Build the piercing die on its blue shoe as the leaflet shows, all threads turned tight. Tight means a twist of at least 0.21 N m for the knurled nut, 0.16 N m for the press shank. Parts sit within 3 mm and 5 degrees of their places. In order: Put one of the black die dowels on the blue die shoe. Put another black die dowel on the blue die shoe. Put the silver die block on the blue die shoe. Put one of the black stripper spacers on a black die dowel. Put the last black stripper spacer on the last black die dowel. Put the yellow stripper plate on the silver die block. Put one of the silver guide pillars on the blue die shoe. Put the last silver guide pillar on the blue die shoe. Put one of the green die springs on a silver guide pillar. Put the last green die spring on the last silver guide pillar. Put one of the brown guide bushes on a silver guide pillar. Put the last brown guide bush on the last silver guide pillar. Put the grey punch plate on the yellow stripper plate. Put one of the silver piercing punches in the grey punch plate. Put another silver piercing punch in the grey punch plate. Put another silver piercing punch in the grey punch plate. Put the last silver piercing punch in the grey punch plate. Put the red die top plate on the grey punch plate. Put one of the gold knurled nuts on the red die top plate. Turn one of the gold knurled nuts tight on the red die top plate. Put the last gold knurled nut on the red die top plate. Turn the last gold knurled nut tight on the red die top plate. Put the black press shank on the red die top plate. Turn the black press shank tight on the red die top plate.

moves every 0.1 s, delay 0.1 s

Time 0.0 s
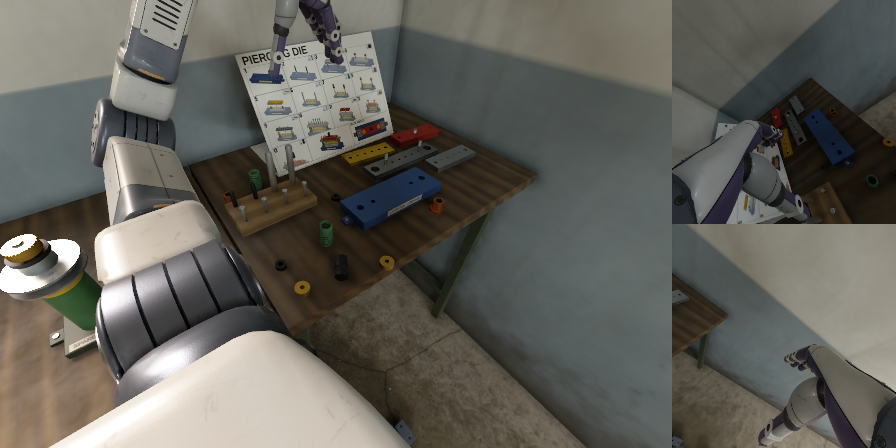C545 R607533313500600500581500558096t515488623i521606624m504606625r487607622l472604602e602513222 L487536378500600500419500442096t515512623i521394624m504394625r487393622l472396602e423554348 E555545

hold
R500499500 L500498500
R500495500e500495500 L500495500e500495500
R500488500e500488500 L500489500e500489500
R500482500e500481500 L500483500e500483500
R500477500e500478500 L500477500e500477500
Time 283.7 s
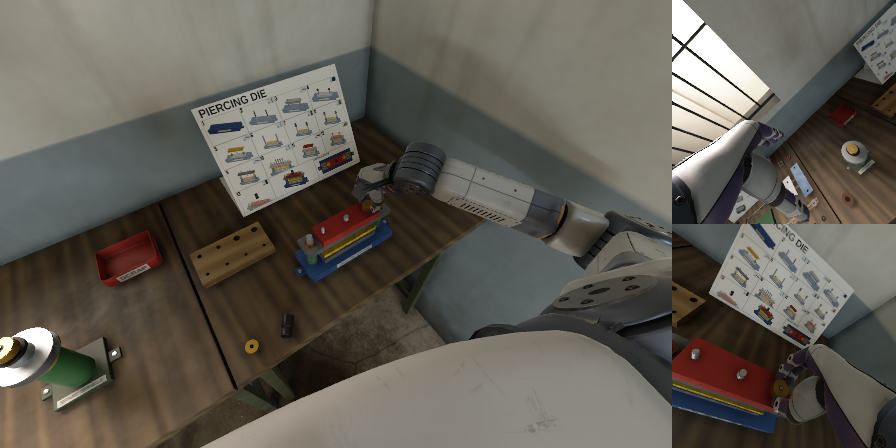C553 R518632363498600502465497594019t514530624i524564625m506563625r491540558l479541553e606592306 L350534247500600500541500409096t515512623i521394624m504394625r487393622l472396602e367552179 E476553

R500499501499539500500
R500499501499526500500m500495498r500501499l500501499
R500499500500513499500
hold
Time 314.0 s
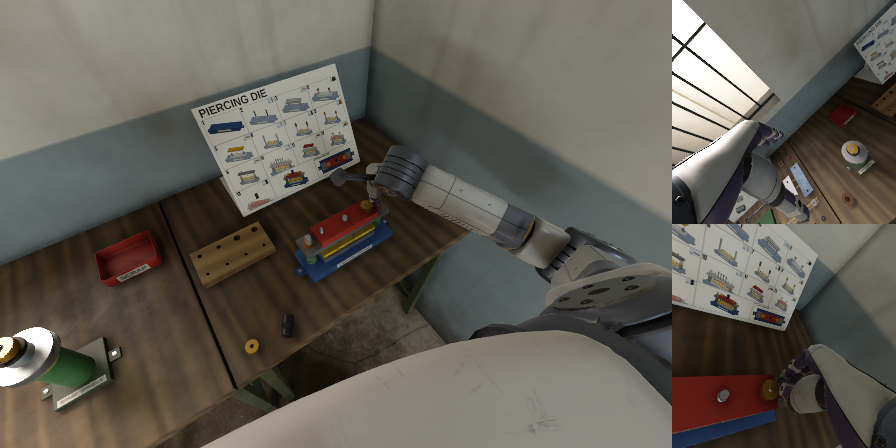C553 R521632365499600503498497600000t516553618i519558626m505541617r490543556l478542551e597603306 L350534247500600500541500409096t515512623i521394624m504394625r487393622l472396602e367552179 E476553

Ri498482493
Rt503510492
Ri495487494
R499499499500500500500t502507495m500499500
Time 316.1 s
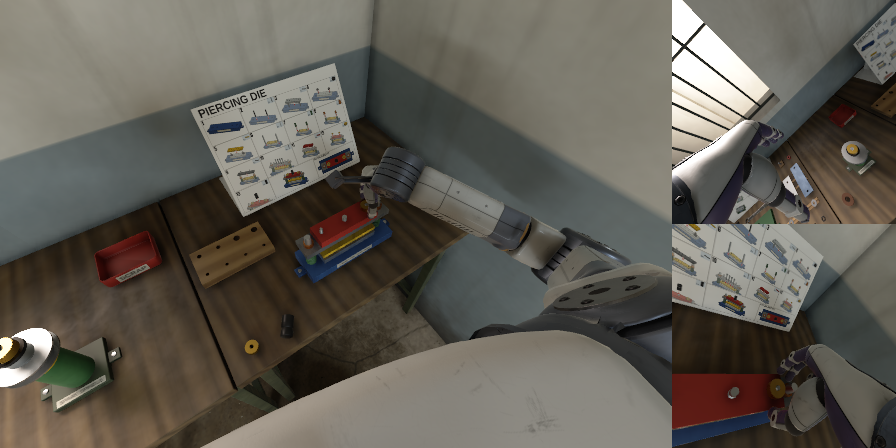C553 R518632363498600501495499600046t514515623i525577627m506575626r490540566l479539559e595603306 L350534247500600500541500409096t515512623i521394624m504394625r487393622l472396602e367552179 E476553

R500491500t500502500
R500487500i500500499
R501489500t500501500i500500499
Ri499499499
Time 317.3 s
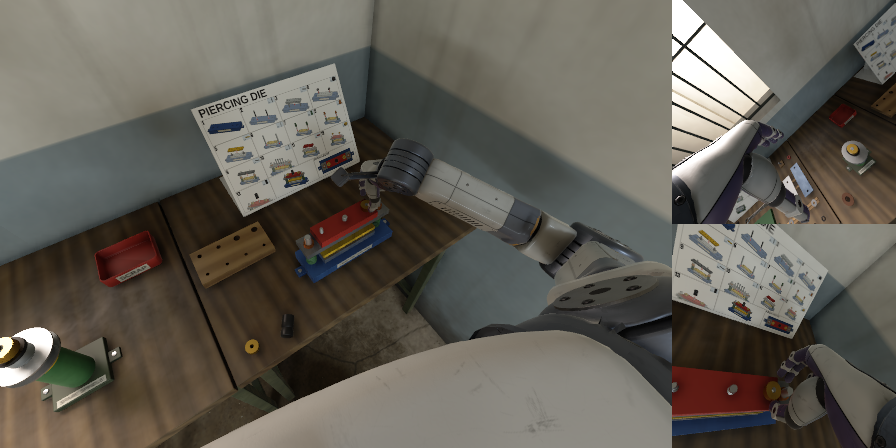C553 R518628363499600502482498598034t515523624i523572625m506571625r490540566l479539559e598601307 L350534247500600500541500409096t515512623i521394624m504394625r487393622l472396602e367552179 E476553

R499500500500479500500i500501500m500501500
R499500500501479500500
R499500500501478500500
R500500500501478500500
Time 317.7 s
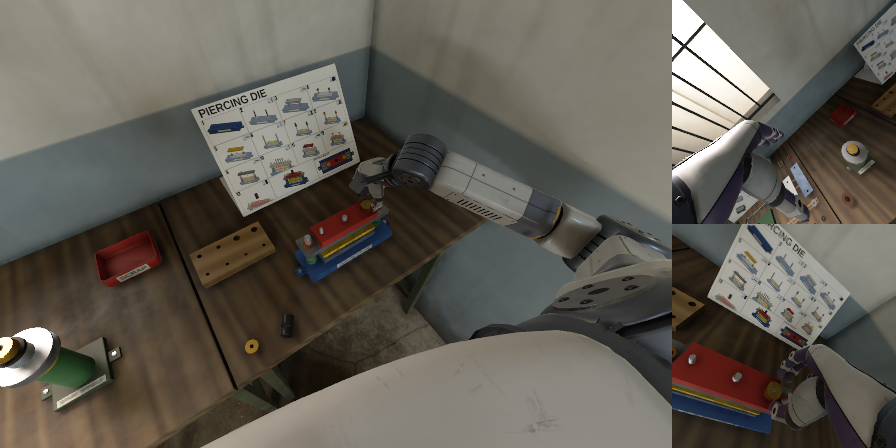C553 R517628363499600502455498589036t515521624i524573625m506572625r490540566l479539559e603595306 L350534247500600500541500409096t515512623i521394624m504394625r487393622l472396602e367552179 E476553

R500500500500478500500
R499500500500478500500
R499500500500479500500
R499500500500479500500
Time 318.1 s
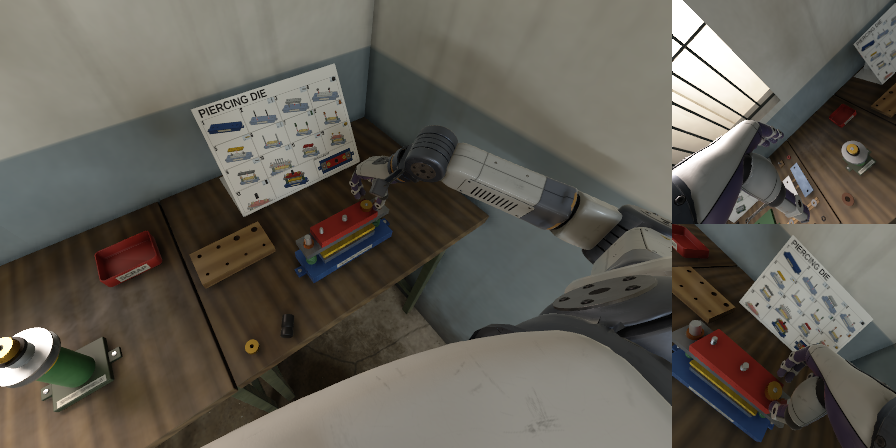C553 R517628363499600502431498572036t515521624i524573625m506572625r490540566l479539559e608589306 L350534247500600500541500409096t515512623i521394624m504394625r487393622l472396602e367552179 E476553

R499500500501478500500
R499500500501480501500
R499500500500482500500
R500505500500488500500
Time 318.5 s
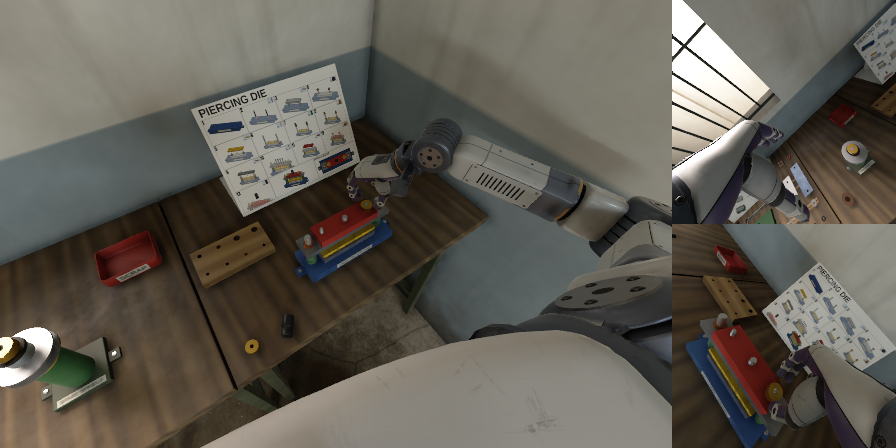C553 R517628363498600503414497550036t515521624i524573625m506572625r490540566l479539559e609586307 L350534247500600500541500409096t515512623i521394624m504394625r487393622l472396602e367552179 E476553

R499513500
R500515499
hold
R500502500500500500500
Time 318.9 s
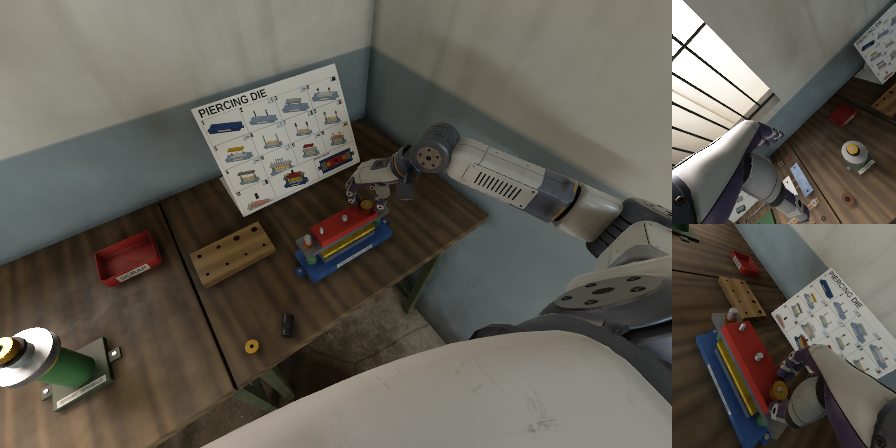C553 R517632363498600502410497543036t515521624i524573625m506572625r490540566l479539559e608587307 L350534247500600500541500409096t515512623i521394624m504394625r487393622l472396602e367552179 E476553

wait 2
R500499500t500502500
R500497500t500506499i500497499m500497499r500501499l500500499
Rt501511498i500495499m500495499r500500497l500500497
Rt500499500i500500501m500500501r500500501l500500501
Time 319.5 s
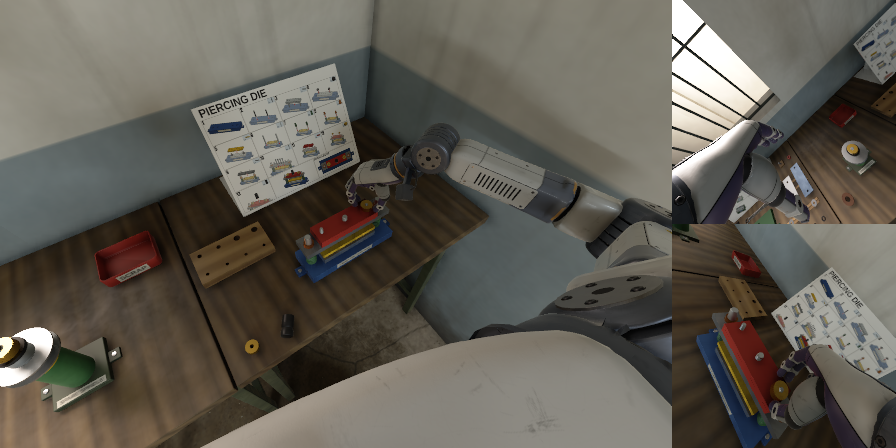C553 R517632363498600502410497543034t515523624i524572625m506572625r490540566l479539559e608587307 L350534247500600500541500409096t515512623i521394624m504394625r487393622l472396602e367552179 E476553

Rt500495501i500502501m500502501
R500500500t500494501l500500502
Rt500498501
hold
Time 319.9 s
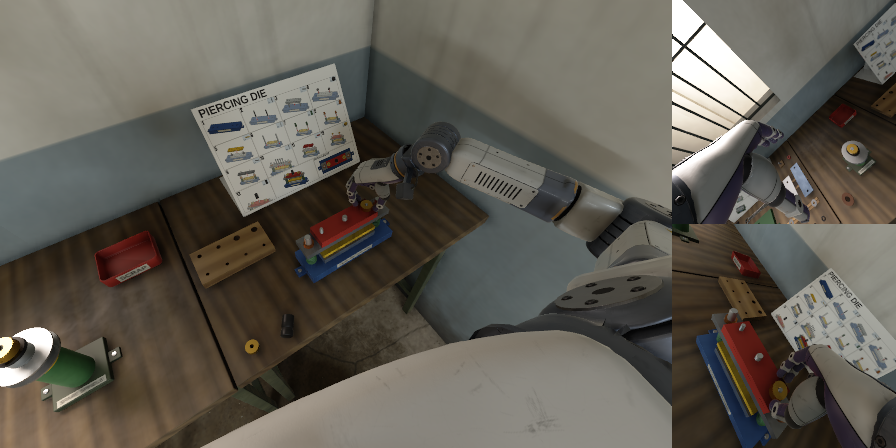C553 R517631363498600502410497543035t515522624i524572625m506572625r490540566l479539560e608587307 L350534247500600500541500409096t515512623i521394624m504394625r487393622l472396602e367552179 E476553

R500502500
hold
R500502500
hold
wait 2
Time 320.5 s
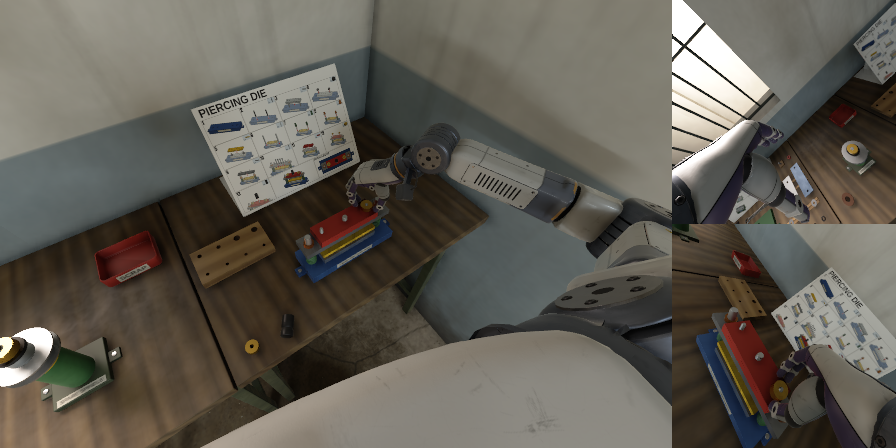C553 R517632363498600502410497543035t515522625i524572625m506572625r490540566l479539560e608587307 L350534247500600500541500409096t515512623i521394624m504394625r487393622l472396602e367552179 E476553

Rt500507500i500495500m500495500
R500500500500501500500
R500500500500502500500t500506500i500494500m500495500
R500500500500502500500i500494500m500495500
R500500500500502500500t500500499i500494500m500495500
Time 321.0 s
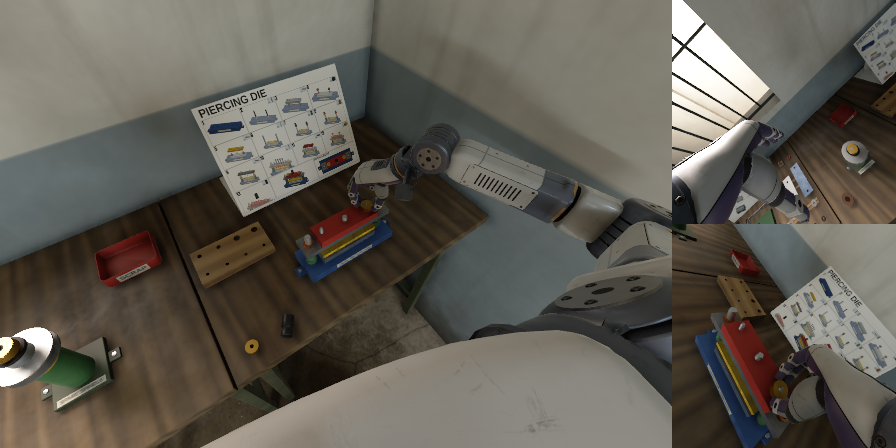C553 R517632363498600502411497545024t515528625i524566626m506566626r490540566l479539560e608587307 L350534247500600500541500409096t515512623i521394624m504394625r487393622l472396602e367552179 E476553

R500500500500503500500t500503499i500499499m500499499
R500500500500508500500t501516495i499494498m500494497r500500498l500500499
R500500500500513500500t503529490i498489496m499489495r500500497l501500497
R500500500500516501500t505536485i497484494m499484493
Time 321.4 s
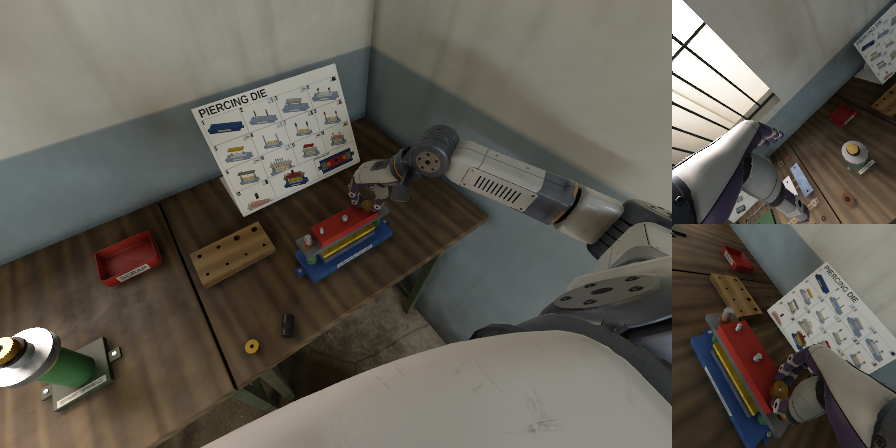C553 R517632363498600502414497551020t514529624i524564625m506564625r490540565l478539559e608587307 L350534247500600500541500409096t515512623i521394624m504394625r487393622l472396602e367552179 E476553

R500499500500517501500i497483494r500500497l501501497
R499499501500517500500m500484493r500500497
R499499501499517500500r500500497l500500498
R500499501499517500500t510534485r500500497l500500498
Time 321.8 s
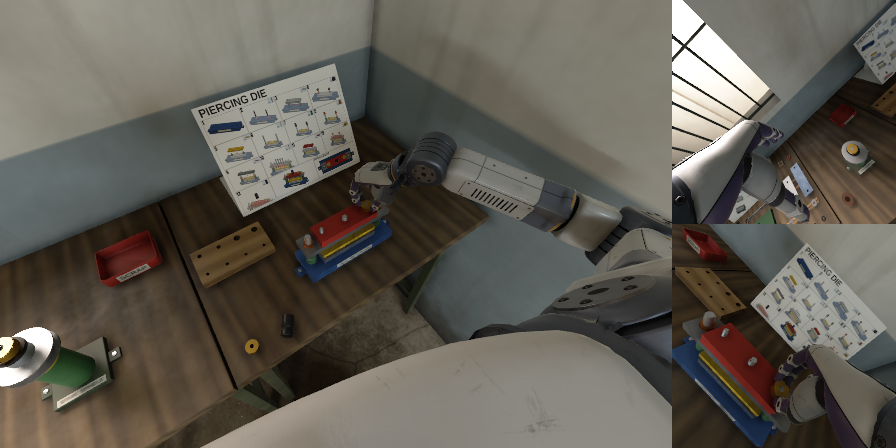C553 R517632363498600502427497569018t511531624i524563625m507564625r491540562l479540556e608589306 L350534247500600500541500409096t515512623i521394624m504394625r487393622l472396602e367552179 E476553

R500500501500517501500
R500500501500517500500t512534485r500501497l500501498
R500499500500517500500
R500499500500518500500t515534485m498483492l500501498
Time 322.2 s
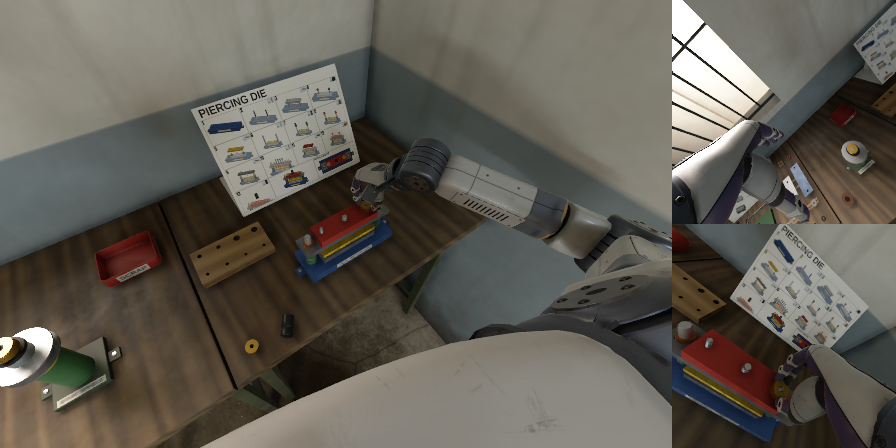C553 R517632363498600502444497583017t508531623i524562625m508564625r491540558l479540553e606593305 L350534247500600500541500409096t515512623i521394624m504394625r487393622l472396602e367552179 E476553

R500500501500517500500r499501498
R500499500500514500500
R500499500499509500500t519534485r499501499l500501499
R500499500499507500500
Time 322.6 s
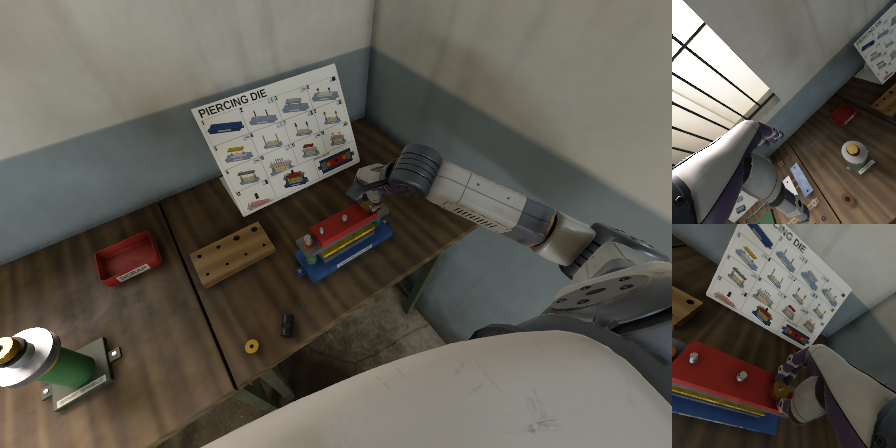C553 R517632363498600502461497592016t506532623i524561625m508564625r490541556l478541551e603598304 L350534247500600500541500409096t515512623i521394624m504394625r487393622l472396602e367552179 E476553

R500500500500498500500t521534484i497485494r500502499
hold
Rt522535484m497482492
hold
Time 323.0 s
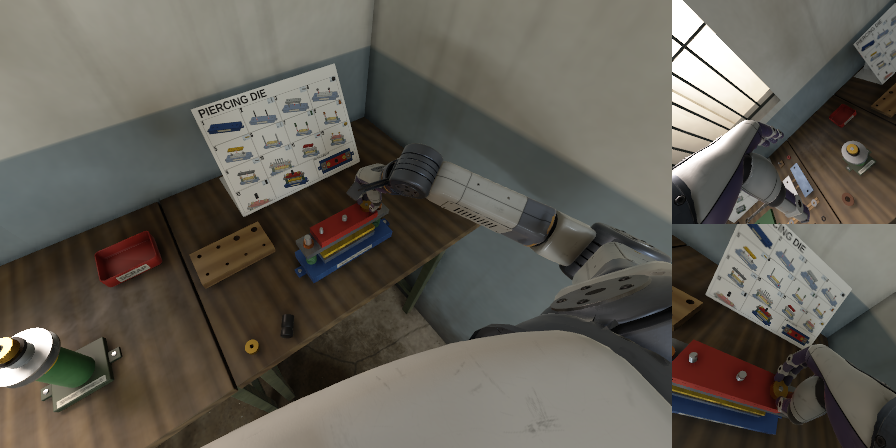C553 R517632363497600502460497592016t508532623i525562625m508564625r490543556l478542551e603597304 L350534247500600500541500409096t515512623i521394624m504394625r487393622l472396602e367552179 E476553

Rt521534484i495483493m498483492
R497499499500499500500t512519494i497489497m501494497
R496498498500495500500t499501500i500497500m501502501
R495497498500489499500t498497500i500500499m501506501
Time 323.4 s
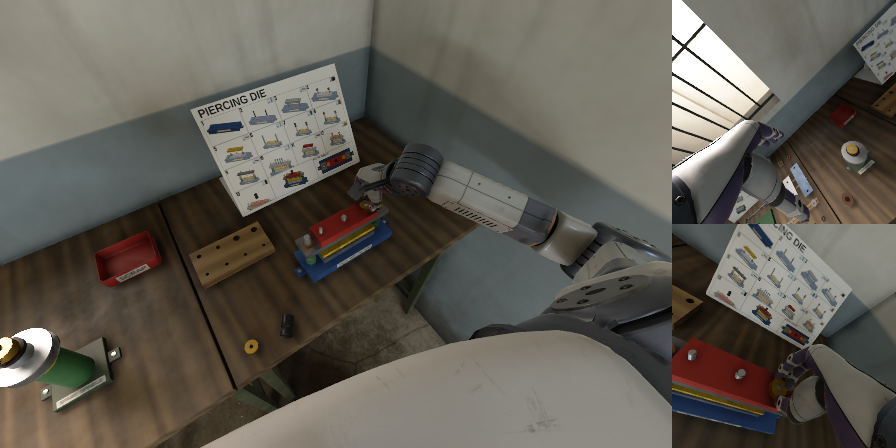C553 R517632363498600503459497591015t511532624i526564626m504560624r490543555l478542551e603597304 L350534247500600500541500409096t515512623i521394624m504394625r487393622l472396602e367552179 E476553

R495497498500480499500t499496499i500502499m501507500
R496498499500471499500t502492499i500507499m501509500r500499502l500499501
R499499499500464500500t505494500i499506500m501507500r500498504l500498504
R501501500500463500500t506495501i498503501m501502501r500497505l501498506
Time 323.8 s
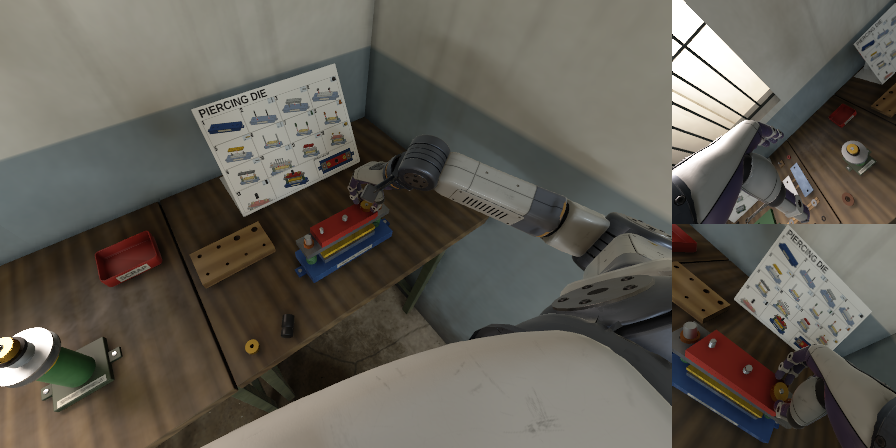C553 R516631363499600502435498576030t510524623i526568625m506570625r490542557l478541552e606593306 L350534247500600500541500409096t515512623i521394624m504394625r487393622l472396602e368552179 E476553

R502502501500468500500t504500501r500499506l500499504
R501502501500477500500l500500503
R500501500500488500500r500501503
Rr500500502l501500502
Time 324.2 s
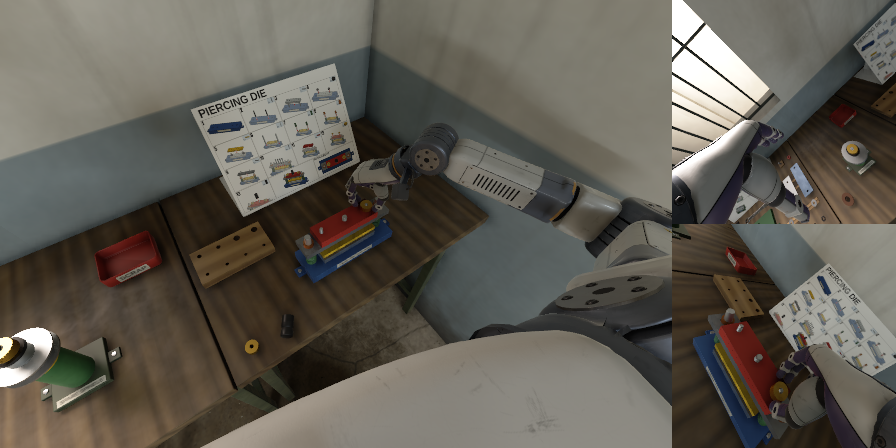C553 R516632363498600502411498545032t514523624i524570626m506570625r490541563l478540557e608587307 L350534247500600500541500409096t515512623i521394624m504394625r487393622l472396602e367552179 E476553

Rr500500502
hold
Rt501505500i500494500m500495500r500499501l500499501
R501501501
R503501501500501500500t500505500i500494500m500494500
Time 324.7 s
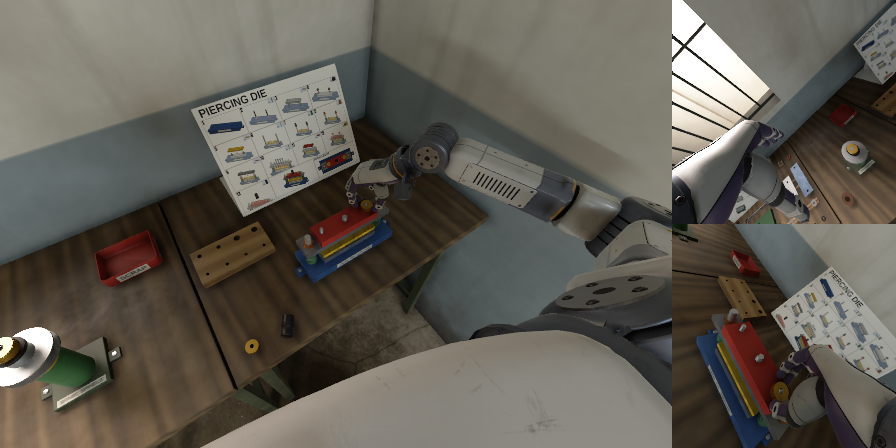C553 R516632363498600502410498544029t515524624i524568626m506569626r490541565l479540559e608587308 L350534247500600500541500409096t515512623i521394624m504394625r487393622l472396602e367552179 E476553

Rt500499500i500494500m500495500
R501500500500502500500i500496500m500499500
R501501500500502500500t501511497i499493498m499494497r500500499l501500499
R501501500500503500500t502525492i498488495m499488494r500500497l501500497
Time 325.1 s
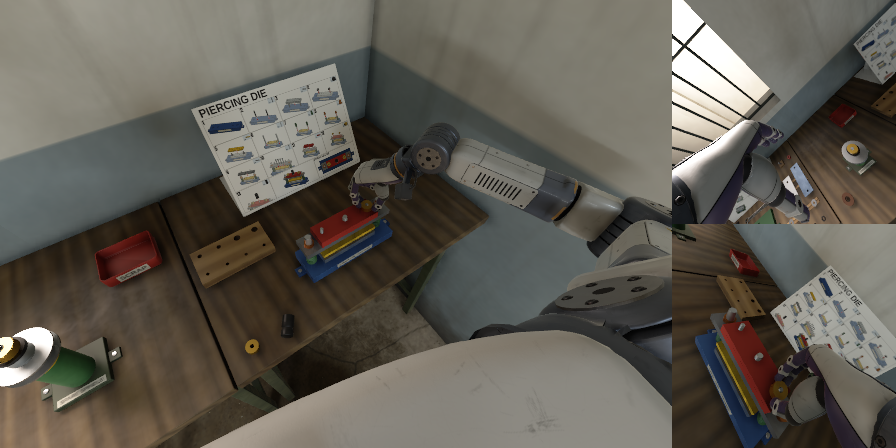C553 R517632363498600502411498545023t515526624i524563626m507565626r490540566l478539559e608586307 L350534247500600500541500409096t515512623i521394624m504394625r487393622l472396602e368552179 E476553

R502500500500507500500t504534486i497483493m499483492
R501500501500512500500r500500497l501500497
R501500501500516500500t504532487i496482493m500483492r500500497
R500500501500517500500m500483492r500500497l501501498
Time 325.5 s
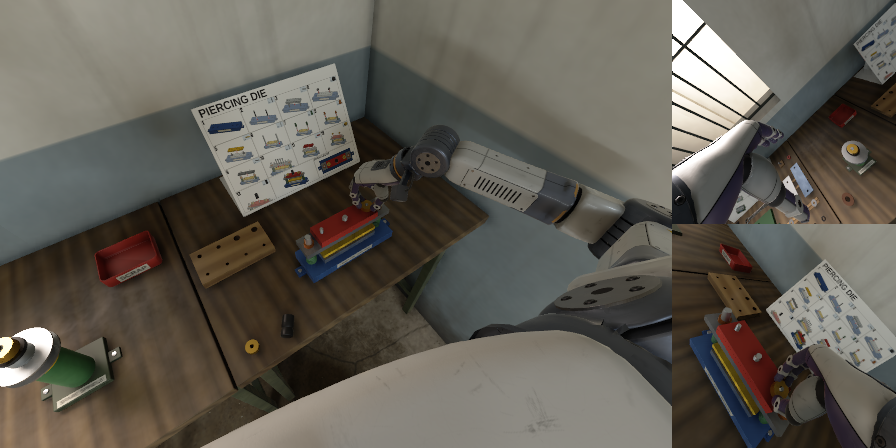C553 R517632363498600502415498553017t514530623i525561625m506564625r490540563l479539556e609587307 L350534247500600500541500409096t515512623i521394624m504394625r487393622l472396602e367552179 E476553

R501500501500518501500r500500497l500500498
R501500501500518501500
R502500501500518500500t509532486i496484493r500501497l500500498
R502500502500517500500
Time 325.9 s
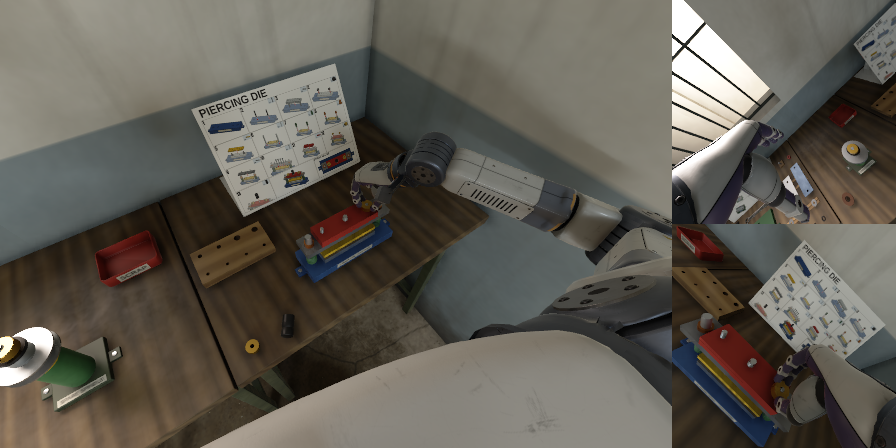C553 R517632363498600502429497571017t510530623i525560625m507564625r490540559l479539554e608589306 L350534247500600500541500409096t515512623i521394624m504394625r487393622l472396602e368552179 E476553

R502500503500514500500t513532487m498481492l500501499
R502499503500510500500
R503499503500507499500t517532487m499480491r499501499l500501499
R501501501500499500500
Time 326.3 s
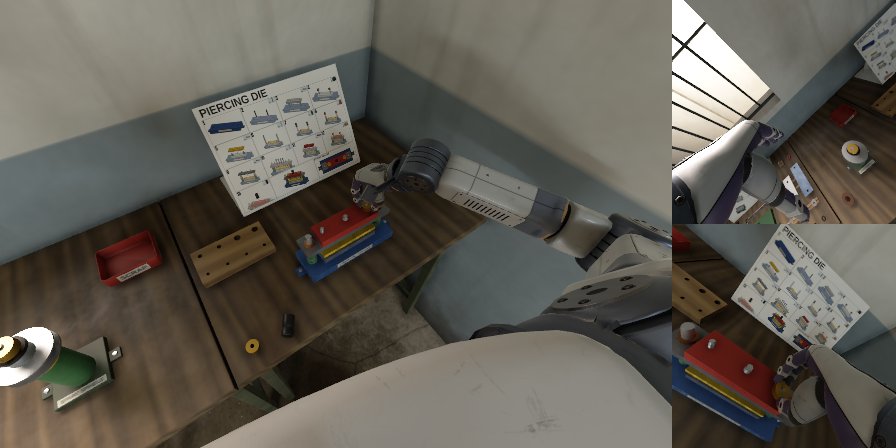C553 R517632363498600502443497582016t506531623i525559625m505565625r490541557l479540552e607593305 L350534248500600500541500409096t515512623i521394624m504394625r487393622l472396602e368552180 E476553

hold
Rt519532486r500502499l500501499
hold
hold
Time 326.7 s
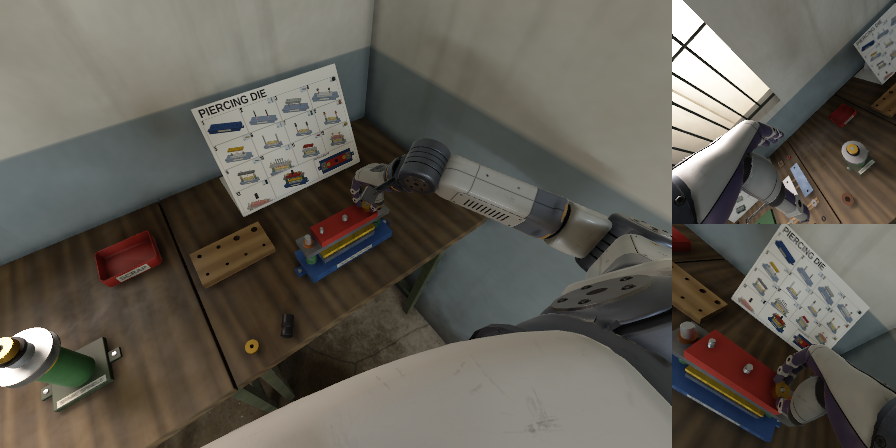C553 R516632362497600502441497581016t508531623i525559625m508565625r490542556l478541551e606592305 L350534247500600500541500409096t515512623i521394624m504394625r487393622l472396602e367552179 E476553

Rt514524492i497488496m498486494
Rt504507499i499497499m499496499
Rt500499500i500501500m500501500r500499500
Rt500497500i500504500m501503500
Rt501495500i500506500m501505500r500499501l500500501
Rt505493501i500508500m500507500r500499504l500499504
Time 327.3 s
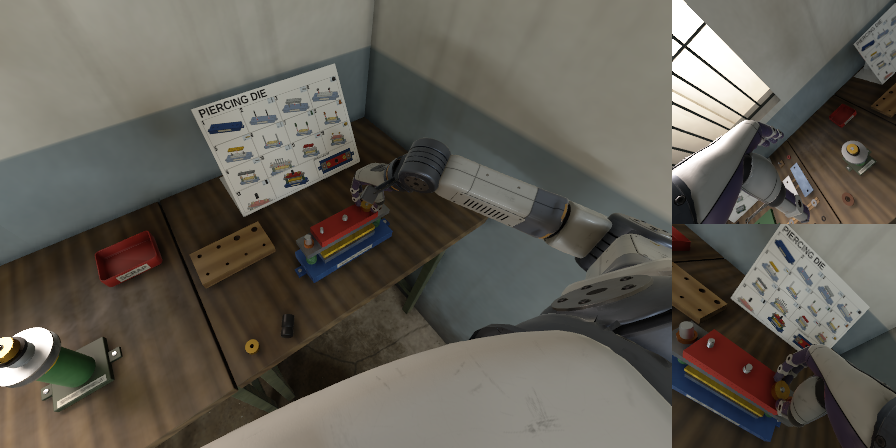C553 R517632363498600502442497581022t507528623i526563625m507567626r490542556l478542551e606592305 L350534247500600500541500409096t515512623i521394624m504394625r487393622l472396602e367552179 E476553

Rt507494501i498507500m499502500l500499503
Rt508495501i498504500r500499507l501498505
Rt505498500r500499505l500500503
Rt501501500r500499504l500500503
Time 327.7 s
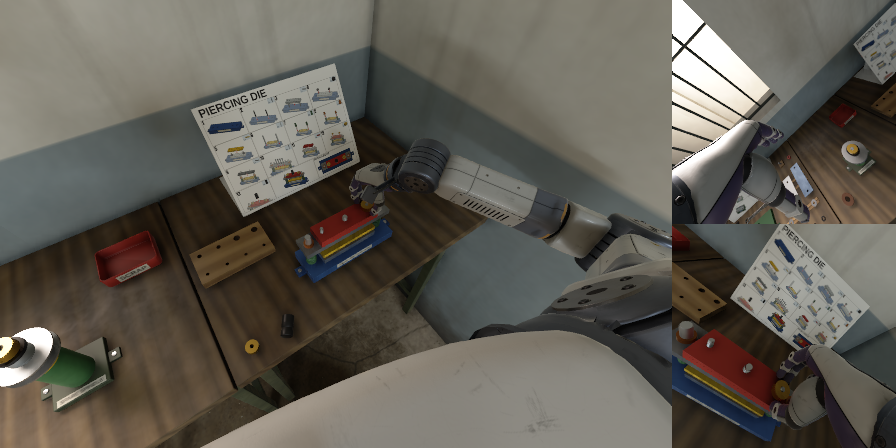C553 R517632363498600502442497581034t515521624i524570625m507571626r490540562l478540556e606593305 L350534247500600500541500409096t515512623i521394624m504394625r487393622l472396602e367552179 E476553

Rt499502500r500500502l500500502
Rr500500502
hold
Rt500503500i500499500m500498499l501499501
Rt501508499i499497500m499496499r500501498l501500499
Rt500499500i500502500m500502500r499500500l501500501
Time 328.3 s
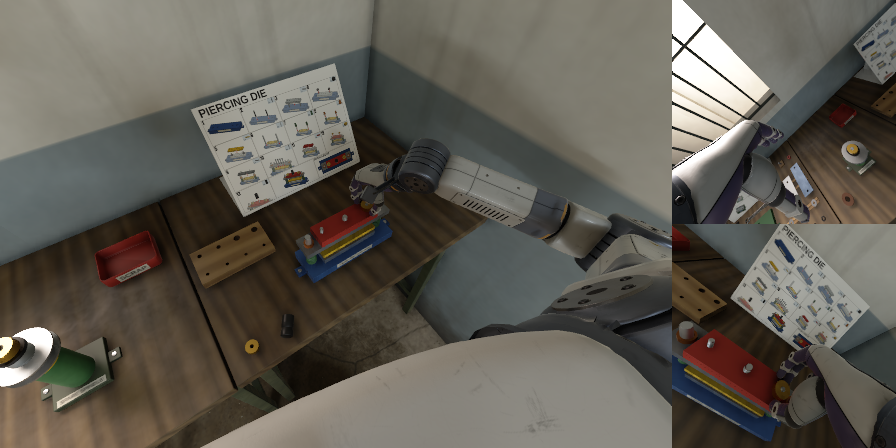C553 R517632362498600502442497581031t515523624i524570625m507569625r490540566l479539559e606593305 L350534247500600500541500409096t515512623i521394624m504394625r487393622l472396602e367552179 E476553

R500493500t500493500i500507500m500508500r500500501l500500501
R500484500t500491500
R500475500t500495500
R500472500t500499500
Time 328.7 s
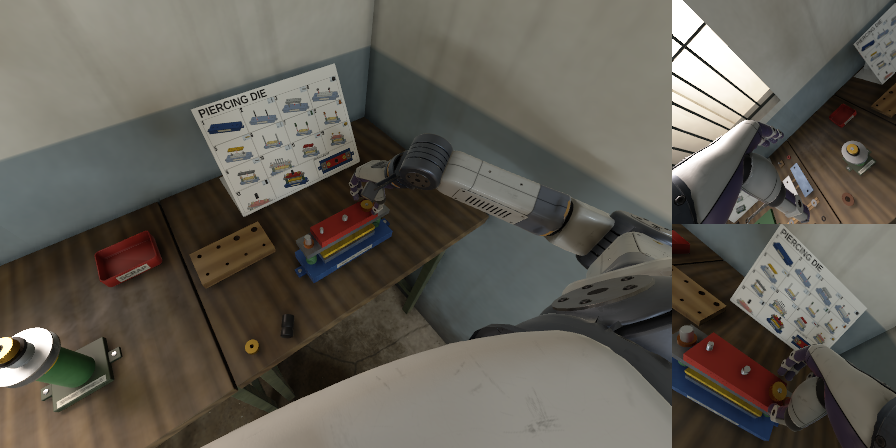C553 R517629362498600502442497581044t515517624i524576625m506576625r490540566l478539559e606592305 L350534247500600500541500409096t515512623i521394624m504394625r487393622l472396602e367552179 E476553

R500477500
hold
hold
hold
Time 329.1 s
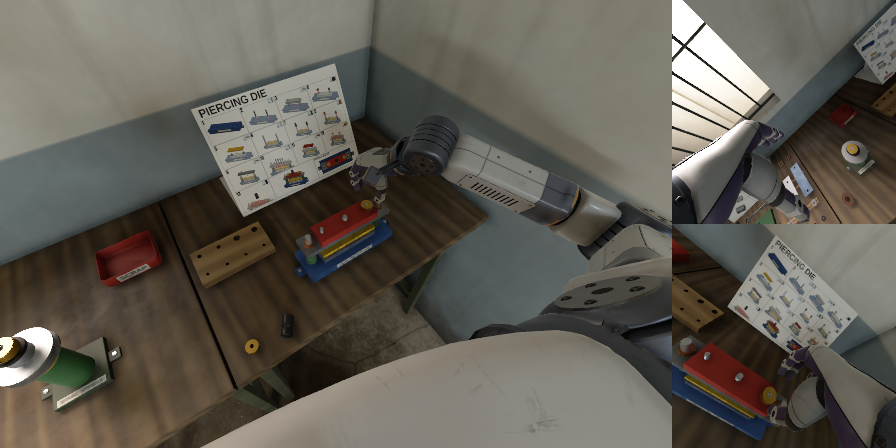C553 R517621362498600502442497581044t515517624i524576625m506576625r490540566l478539559e607589307 L350534247500600500541500409096t515512623i521394624m504394625r487393622l472396602e367552179 E476553

R500500500 B500500499
B500503493
B499507482
B497512468
B497516456
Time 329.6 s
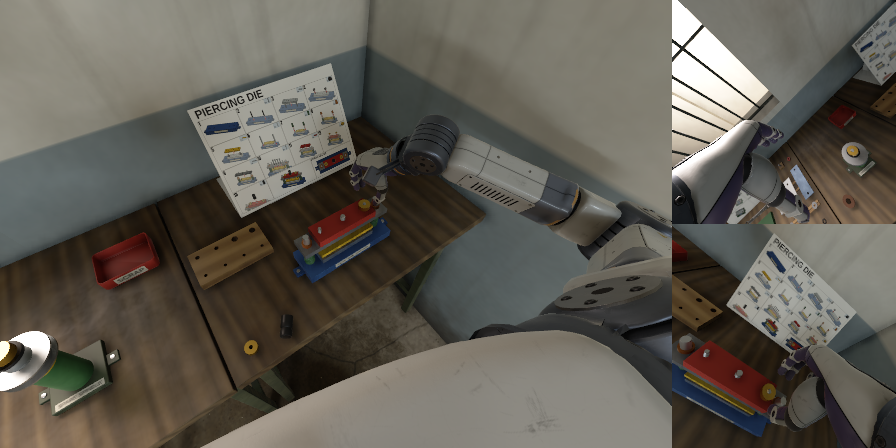C553 R516621362497600502442497581044t515517624i524576625m506576625r490540566l478539559e606589307 L350534247500600500541500409096t515512623i521394624m504394625r487393622l472396602e367552179 E476553

B496520445
B494523436
B492526428
B490528423
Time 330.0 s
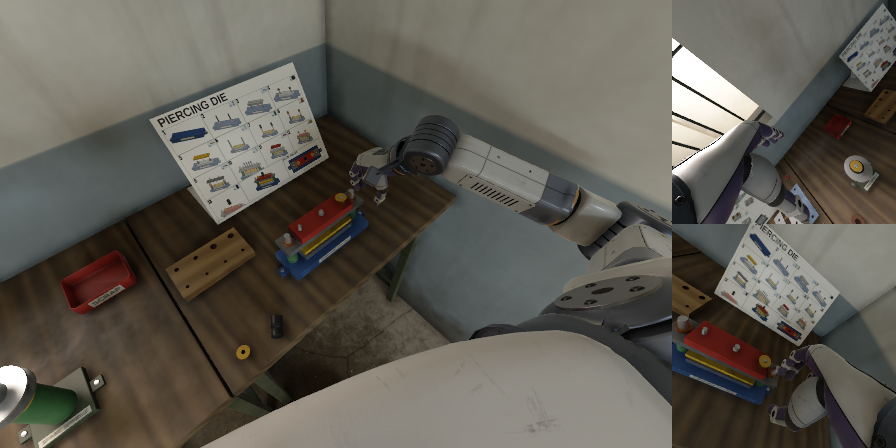C553 R517621362497600502442497581044t515517624i524576625m506576625r490540566l478539559e607589307 L350534247500600500541500409096t515512623i521394624m504394625r487393622l472396602e367552179 E476553

B488528421
B486528420
B485526422
B484524425
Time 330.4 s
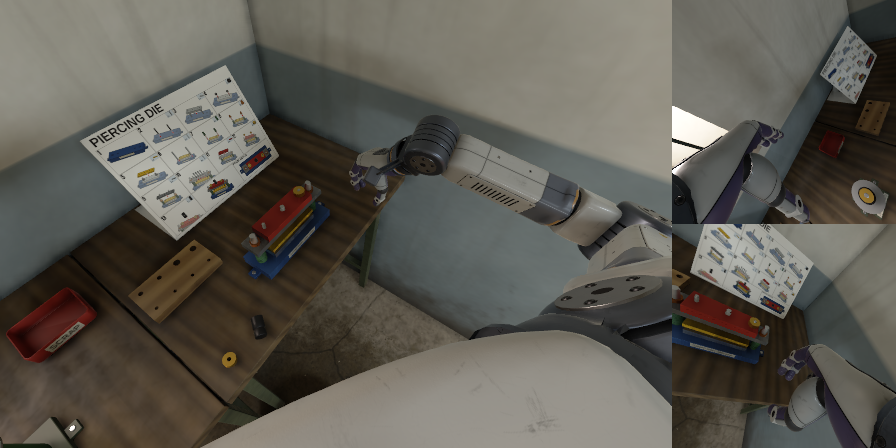C553 R517621362497600502442497581044t515517624i524576625m506576625r490540566l478539559e607589307 L350534248500600500541500409096t515512623i521394624m504394625r487393622l472396602e367552179 E476553

B485521431
B486518439
B487514450
B489510460
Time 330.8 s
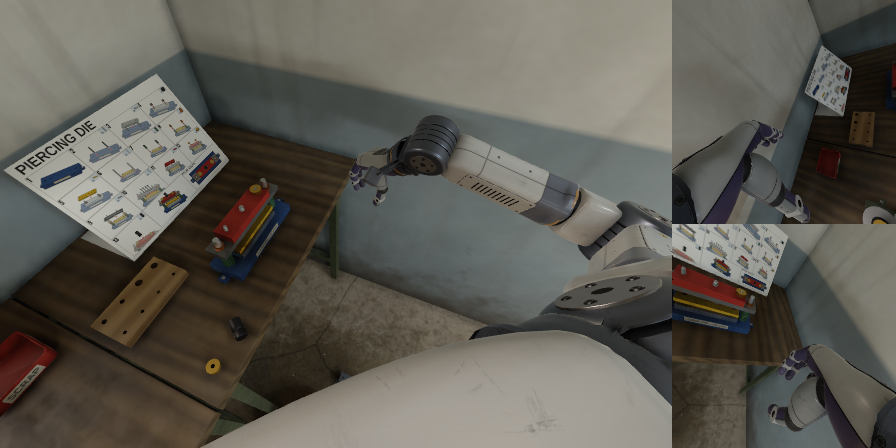C553 R517621362497600502442497581044t515517624i524576625m506576625r490540566l478539559e607589308 L350534248500600500541500409096t515512623i521394624m504394625r487393622l472396602e367552179 E476553

B493507473
B497504485
hold
hold
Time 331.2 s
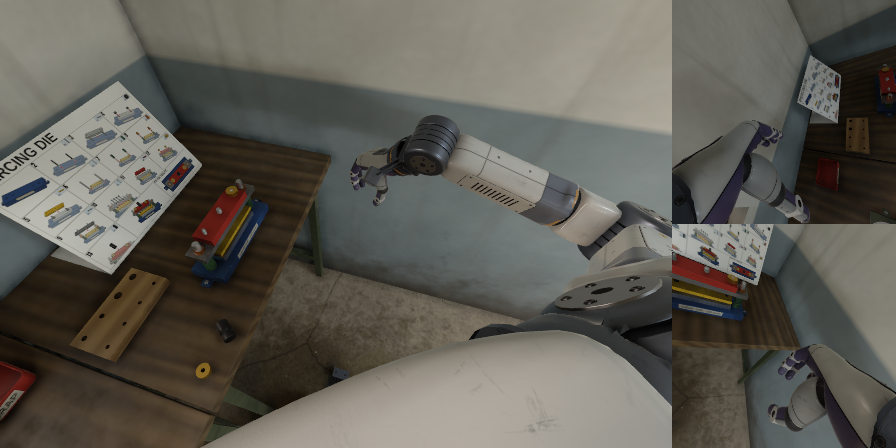C553 R516621362497600502442497581044t515517624i524576625m506576625r490540566l478539559e606589308 L350534248500600500541500409096t515512623i521394624m504394625r487393622l472396602e367552180 E476553

hold
hold
hold
hold
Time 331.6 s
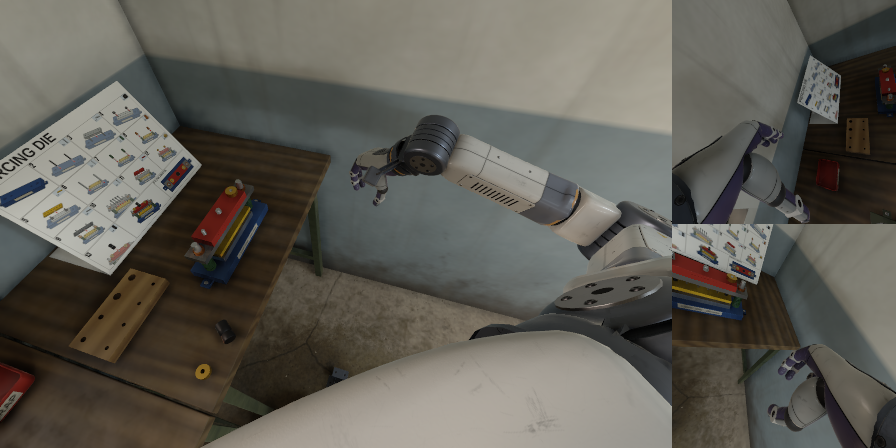C553 R517621362498600502442497581044t515517624i524576625m506576625r490540566l478539559e606589307 L350534247500600500541500409096t515512623i521394624m504394625r487393622l472396602e367552179 E476553

hold
hold
hold
hold
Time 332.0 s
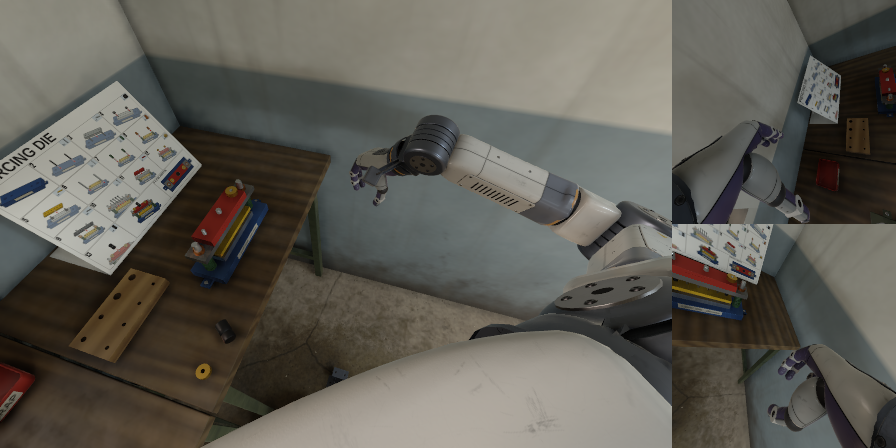C553 R517621362498600502442497581044t515517624i524576625m506576625r490540566l478539559e607589307 L350534247500600500541500409096t515512623i521394624m504394625r487393622l472396602e367552179 E476553

E503500
E521499
E551496
E583493
E604491
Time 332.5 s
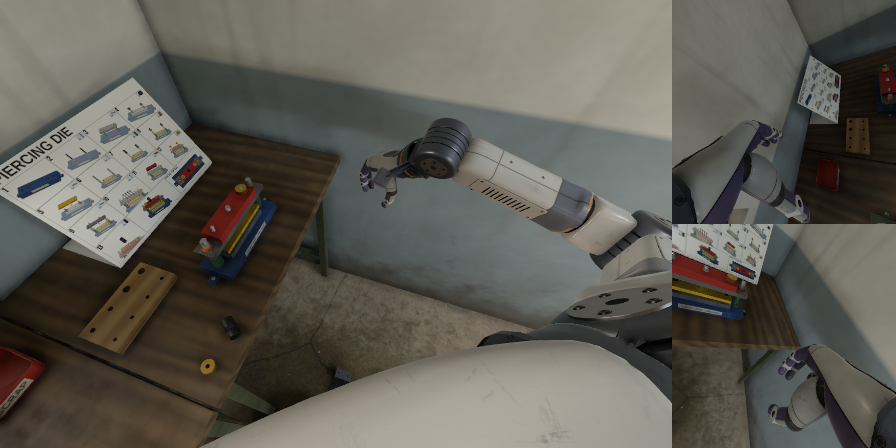C553 R526622361498600502448497585044t515517624i524576625m506576625r490540566l478539559e612589300 L352534258500600500535500406096t515512623i521394624m504394625r487393622l472396602e364552188 E480553

E606491
E587493
hold
hold
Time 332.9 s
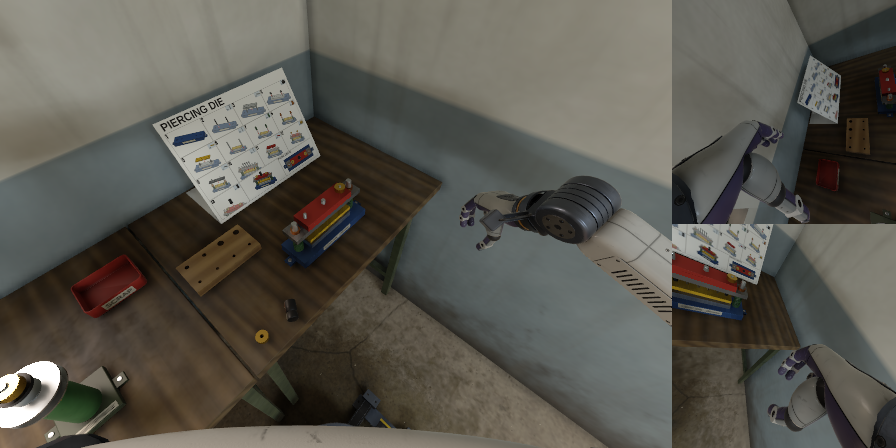C551 R576622338499600503487497599044t515517624i524576625m506576625r490540566l478539559e630590248 L376534315500600500494500400096t515512623i521394624m504394625r487393622l472396602e359553246 E504551

hold
hold
hold
hold
